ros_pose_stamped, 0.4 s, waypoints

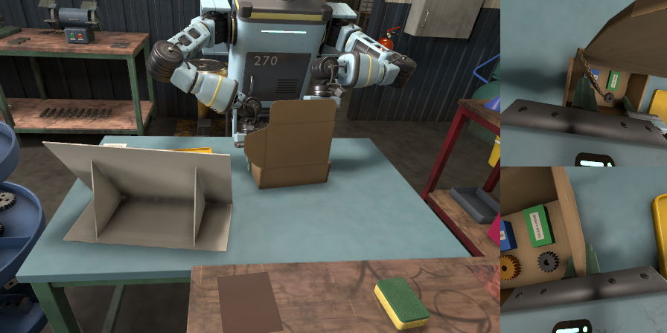R 433 -149 20, 42 3 -91, 5 -100 -1, 9. L 472 60 166, 35 -4 -94, 5 -100 6, 0. Base. Camera 1365 -362 627, -83 18 -53, 18 98 6
right_pose: {position: {x: 0.4326, y: -0.1491, z: 0.0202}, orientation: {x: -0.976, y: -0.025, z: -0.218, w: 0.010}}
right_gripper: {position: 0.0092}
left_pose: {position: {x: 0.4724, y: 0.0600, z: 0.1656}, orientation: {x: 0.984, y: 0.028, z: 0.176, w: 0.024}}
left_gripper: {position: 0.0000}
base: {forward: 0.0000, left: 0.0000, turn_left: 0.000}

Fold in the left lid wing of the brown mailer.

right_pose: {position: {x: 0.4323, y: -0.1498, z: 0.0112}, orientation: {x: -0.976, y: -0.021, z: -0.218, w: 0.009}}
right_gripper: {position: 0.0000}
left_pose: {position: {x: 0.5270, y: 0.0256, z: 0.1649}, orientation: {x: 0.976, y: 0.034, z: 0.215, w: -0.006}}
base: {forward: 0.0001, left: 0.0000, turn_left: 0.000}
